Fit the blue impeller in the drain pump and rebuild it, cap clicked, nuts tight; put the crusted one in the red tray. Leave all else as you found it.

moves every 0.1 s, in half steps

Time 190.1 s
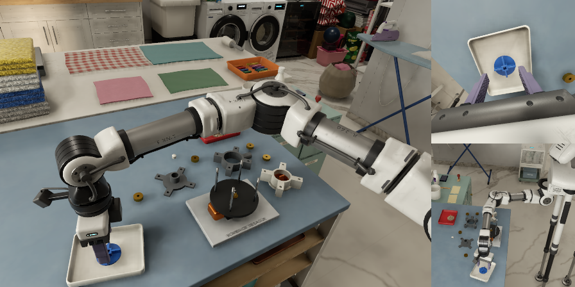C536 R449633336500600500475500597060e531567376

R499520504
R499542504500502500500
R499550502
R500542500
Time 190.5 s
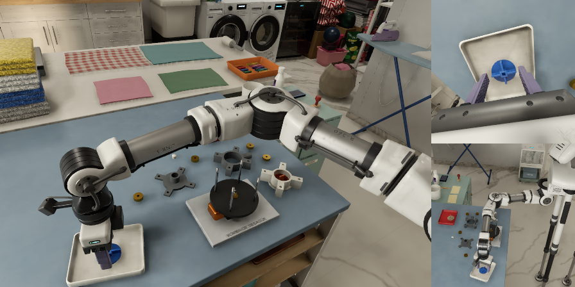C536 R449641337500600500476500597060e531571376

R500524500
hold
hold
R500498500500500500460
R500498500500500500460
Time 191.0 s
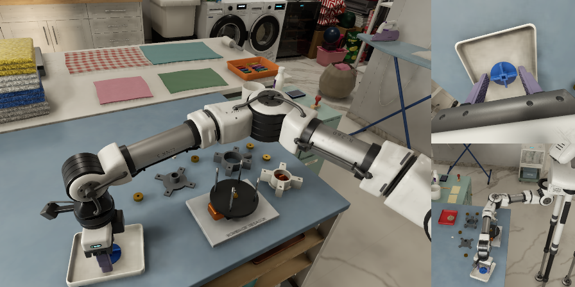C536 R449643337500600500476500597060e530572375

R500500500500500500460
hold
hold
R500500500500500500460
